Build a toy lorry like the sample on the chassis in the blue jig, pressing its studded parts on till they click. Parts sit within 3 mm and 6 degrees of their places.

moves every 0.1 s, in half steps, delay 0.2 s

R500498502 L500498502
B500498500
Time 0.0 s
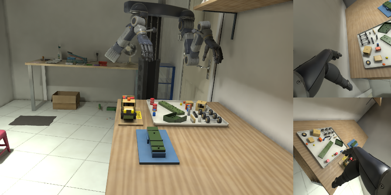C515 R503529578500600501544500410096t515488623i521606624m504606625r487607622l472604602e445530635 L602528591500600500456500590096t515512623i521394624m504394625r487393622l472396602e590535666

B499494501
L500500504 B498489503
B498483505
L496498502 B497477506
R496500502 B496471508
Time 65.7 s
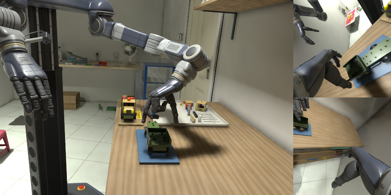C515 R432547381500600501579500439096t515488623i521606624m504606625r487607622l472604602e355548406 L515565418503597475600499510072t515509624i518397624m505447600r490460566l478462560e511507499

Lm500501496
hold
L507498510500496500500t500489501i500507501
L525500525500488500500i500512501
L548502545498476500500t500486501i500512501
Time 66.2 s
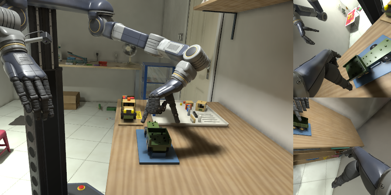C515 R432547381500600501579500439096t515488623i521606624m504606625r487607622l472604602e355548406 L515565418503597475600499510070t515512623i515396624m506457576r490460566l478462560e511507499

L571502566498464500500t500488500i500506499e522510579
L584502580500456500500t500488500i500508499e521506589
L586502587500454500500t500488500i500509500e513508593
L583504590500454500500t500489500i500511500e505510590
L581504592500454500500t500498500i500503500e499508586
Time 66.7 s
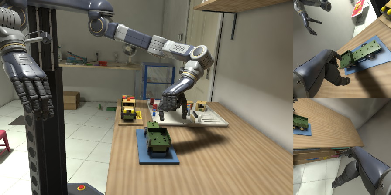C515 R432547381500600501579500439096t515488623i521606624m504606625r487607622l472604602e355548406 L530565431510597477594499535043t515493625i515411626m506457575r490460566l478462560e516509516

L577504594500454500500t501483497i501518497m500500498r500500499l501499498e494506584
L573502598500454500500t500498500i500505500m500500499r500500501l501499500e490506582
L571502602500454500500t500501500i500502500r500500501e484508577
L567502604500456500500t499505501i499496501m500500501r500500501l500500501e480504573
L563502603500456500500t500502500e478502567
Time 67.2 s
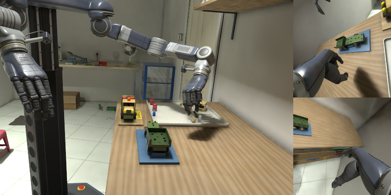C515 R432547381500600501579500439096t515488623i521606624m504606625r487607622l472604602e355548406 L552567457519597483569499572018t515476623i516430624m506457573r490460565l479461559e515512541

L558502607500456500500e477500565
L556502609500456498500e473502561
L552502611500456498500e471504557
L548504613500456500500e469502552
L544504614500456500500e469500548
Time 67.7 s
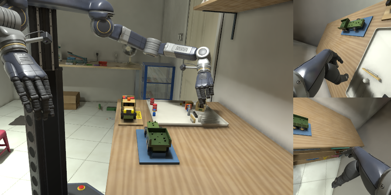C515 R432546381500600501579501439096t515488623i521606624m504606625r487607622l472604602e355548406 L570568487524597492533500594025t515482624i515425625m506457574r490460566l478461560e508513560

L540502616500456500500e470500544
L534502618500456500500e468500542
L530502618500456498500e468500540
L526502618502456498500e470498536
L522502619502458500500e470494532
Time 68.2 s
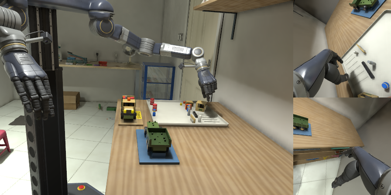C515 R432546381500600501579501439096t515488623i521606624m504606625r487607622l472604602e355548406 L582569519525597502492500600025t515482624i515425625m506457574r490460566l478461560e499513574

L518500621500458500500
L514504623500456500500
L510508621500456500500
L507526602500462498500e481508513
L502562570502476498500e492524496
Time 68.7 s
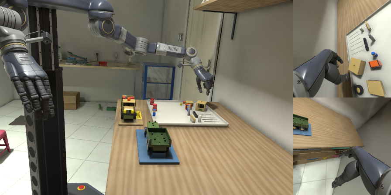C515 R432546381500600501579500439096t515488623i521606624m504606625r487607622l472604602e355548406 L588570553522597512452500588025t515482624i515425625m506457574r490460566l478461560e491513582

L500578536502488500500e503532482
L501566510e507530476
L500542502e505518482
L496516498500500498500
hold
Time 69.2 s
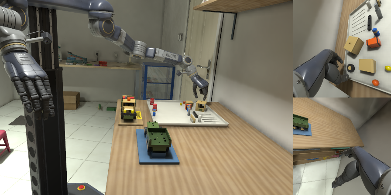C515 R432546381500600501579501439096t515488623i521606624m504606625r487607622l472604602e355548406 L589585570519597517435500576025t515482624i515425625m506457574r490460566l478461560e489519581

L496498500
L498498500
hold
hold
hold
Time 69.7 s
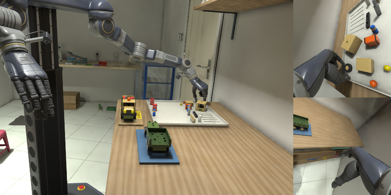C515 R432546381500600500579500439096t515488623i521606624m504606625r487607622l472604602e355548406 L589587570520597517435500576025t515482624i515425625m506457574r490460566l478461560e489520580

L498496500
L498496498
hold
hold
hold
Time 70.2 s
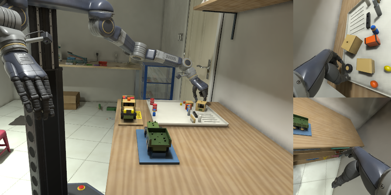C515 R432546381500600501579500439096t515488623i521606624m504606625r487607622l472604602e355548406 L589587570520597517435500576025t515482624i515425625m506457574r490460566l478461560e490520580

L496508500
L494518500
L494522498
L496518500502498500500
L498510500
L498502498500500500500
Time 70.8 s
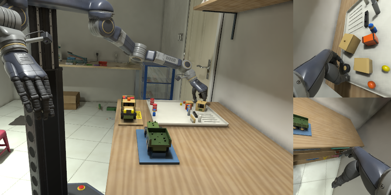C515 R432546381500600501579500439096t515488623i521606624m504606625r487607622l472604602e355548406 L589591569520597517435500576025t515482624i515425625m506457574r490460566l478461560e489522579

hold
L498498500
Lt500496500i500504500
Lt500495500i500505500
Lt500495500i500505500
Lt500496500i500506500
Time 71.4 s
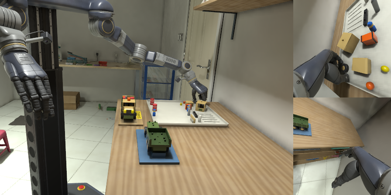C515 R432546381500600501579500439096t515488623i521606624m504606625r487607622l472604602e355548406 L589592569519597517435500576024t515481624i515426625m506457574r490460566l478461560e490522578

Lt500496500i500506500
Li500507500
Lt500494499i501508498m500500499r500500499
Lt501486496i503516495m500500497r500500497l501500497
L498496500t502479494i504521493
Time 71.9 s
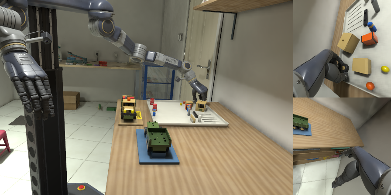C515 R432546381500600501579500439096t515488623i521606624m504606625r487607622l472604602e355548406 L589592569520597517435500576017t515476624i514430626m506457574r490460566l478461560e490522578

L498472500t502479494m500500497r500500497
L498444500t501481495i502517495m500500497r500500497l501500497
L496414496t501488497i500511497m500500497e492458532
L495396484500502500500t501490498i500509498m500500497r500500497e494446534
L493416444500506500500m500500497r500500497l500500498e499458520
